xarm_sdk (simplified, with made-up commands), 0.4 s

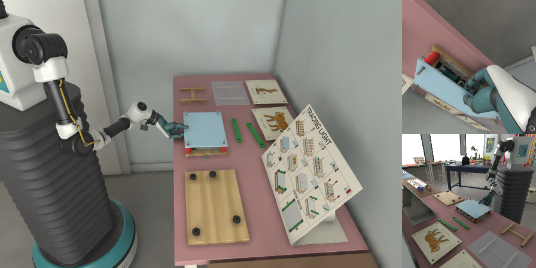R 363 -475 54, 59 -81 4, 1 -5 -100, 0, tips 14 41 123, 24 56 125, 7 56 125, -10 43 56, -22 42 51. Base. Camera -556 -1096 906, 67 40 -62, 51 -86 1
arm.set_servo_cartesian([362.6, -474.7, 54.3, -87.5, -1.2, -143.9])
arm.set_gripper_position(0)
arm.move_thumb(14.3, 41.0, 123.0)
arm.move_index(23.5, 56.5, 125.0)
arm.move_middle(6.8, 55.6, 124.5)
arm.move_ring(-9.9, 43.4, 55.8)
arm.move_little(-21.7, 41.5, 51.0)
base.move(0.0, 0.0, 0.0)

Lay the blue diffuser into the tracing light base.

arm.set_servo_cartesian([363.2, -474.7, 52.2, -90.0, -1.0, -144.0])
arm.move_thumb(13.9, 40.9, 123.8)
arm.move_index(23.5, 57.4, 125.0)
arm.move_middle(7.2, 55.8, 124.7)
arm.move_ring(-10.0, 43.6, 55.4)
arm.move_little(-21.3, 41.5, 51.1)
